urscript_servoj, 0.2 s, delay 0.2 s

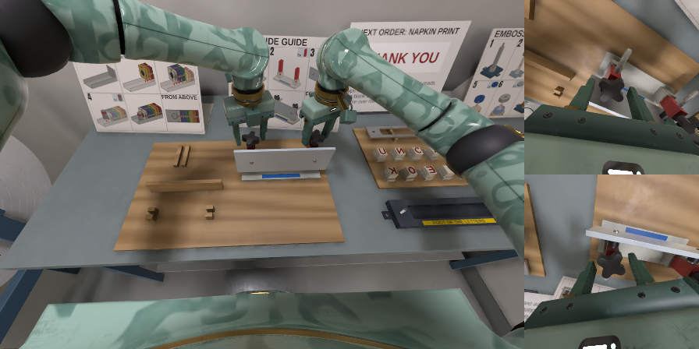R joints 74 30 -62 90 120 -133 -103, 514 -164 1004, 0 1 -100, -43 90 1, 58. L joints 113 4 -121 75 139 -80 99, 514 17 1007, -1 1 -100, 27 -96 -2, 58. Torso joints 361. Base. Camera 130 -2 1386, 57 -2 -82, -3 -100 0
servoj([1.2832, 0.5162, -1.0861, 1.5759, 2.0883, -2.3252, -1.7937]) # right
rq_move(121) # right
servoj([1.9644, 0.0651, -2.1192, 1.3043, 2.4255, -1.4025, 1.7331]) # left
rq_move(120) # left
set_torso([0.361])
set_base([0.000, 0.000, 0.0000])

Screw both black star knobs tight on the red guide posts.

servoj([1.2916, 0.5178, -1.0884, 1.5773, 2.0968, -2.3281, -1.7885]) # right
rq_move(174) # right
servoj([1.9633, 0.0716, -2.1007, 1.3109, 2.4136, -1.4156, 1.9677]) # left
rq_move(175) # left
set_torso([0.358])
